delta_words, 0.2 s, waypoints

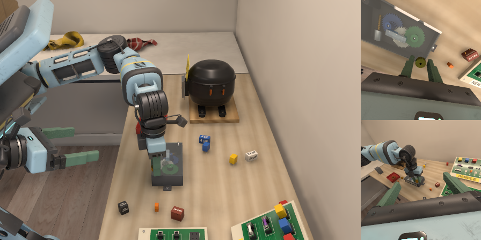R -224 463 654, 76 29 58, 62 -3 -79, 110. L -81 680 839, 0 100 0, 21 0 -98, 33. Base. Camera 742, -1 53 85, 100 1 0

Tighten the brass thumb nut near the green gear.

R right 0 L away 1 ccw 51 B500500500
